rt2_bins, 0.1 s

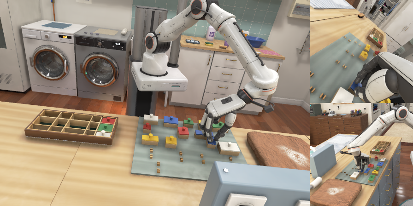R 631 130 56, 1 0 -100, -23 -97 0, 5, tips 22 53 176, 34 79 178, 9 79 178, -14 58 91, -30 56 82. Base. Camera 1259 -342 579, -84 26 -48, 23 96 12

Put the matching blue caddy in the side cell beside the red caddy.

0 128 128 132 128 128 128 255 128 128 128 127 127 128 128 128 128 128 128 126 128 129 126 128 128 128
